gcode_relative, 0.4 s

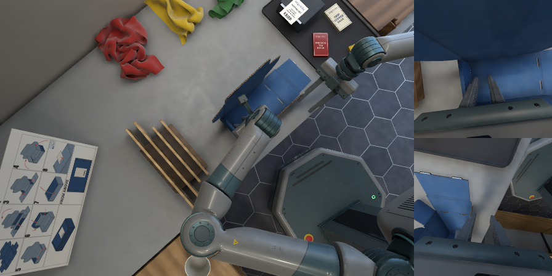R 503 39 801, -12 57 -81, -98 -20 0, 42. L 566 271 777, 21 4 -98, 20 -98 0, 28. Base. Camera 492 464 1858, 9 -6 -99, -52 -85 0

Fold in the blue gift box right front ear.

T1 G91 G1 X20.5 Y45.1 Z-5.1 A9.4 B1.7 C0.1 S42.2
